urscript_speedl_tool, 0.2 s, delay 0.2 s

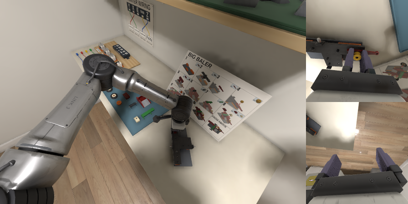R 351 288 -118, 0 100 0, 83 0 -55, 94. L 113 545 243, 0 100 0, 11 0 99, 20. Base. Head 34 54. Camera 606, 0 81 59, 100 0 0

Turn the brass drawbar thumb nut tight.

speedl(in_tool([0.000, 0.000, 0.000, 0.00, 0.00, 0.00]), a=5) # right
rq_move(0) # right
speedl(in_tool([0.000, 0.000, 0.000, 0.00, 0.00, 0.00]), a=5) # left
rq_move(161) # left
set_base([0.000, 0.000, 0.00])
set_head([0.00, 0.00])
